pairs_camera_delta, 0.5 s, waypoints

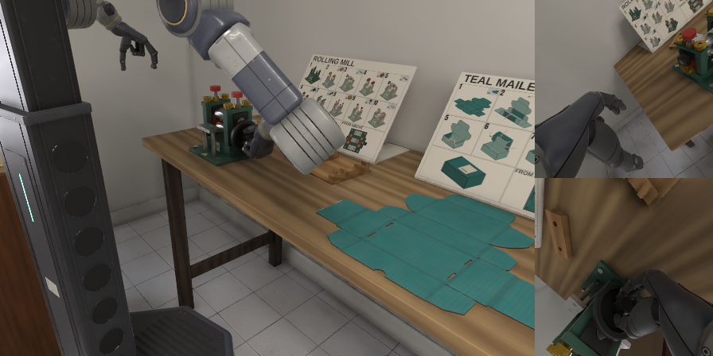R -55 -119 1080, -62 -28 73, 16 87 47, 19, tips 14 30 124, 24 64 126, 7 64 125, -10 43 56, -22 42 51. L -425 -372 1237, -1 91 41, -83 22 -51, 84, tips 15 3 124, 24 -96 126, 7 -96 125, -10 -40 66, -22 -40 59. Base. Camera 411, 0 -91 -41

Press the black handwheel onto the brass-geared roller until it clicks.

R: position x=-1 y=-1 z=+1 rotation rx=+0.1 ry=+0.0 rz=+0.0 grip=+5 thumb thumb_x=+0 thumb_y=-3 thumb_z=+0 index index_x=+0 index_y=+3 index_z=+0 middle middle_x=+0 middle_y=+3 middle_z=+0 ring ring_x=+0 ring_y=-1 ring_z=+0 little little_x=+0 little_y=+0 little_z=+0 | L: position x=+0 y=+0 z=+0 rotation rx=-0.1 ry=+0.0 rz=+0.0 grip=-1 thumb thumb_x=+0 thumb_y=+1 thumb_z=+0 index index_x=+0 index_y=+0 index_z=+0 middle middle_x=+0 middle_y=+0 middle_z=+0 ring ring_x=+0 ring_y=+0 ring_z=+0 little little_x=+1 little_y=+0 little_z=-1 | base forward=+0 left=+0 turn_left=+0.0
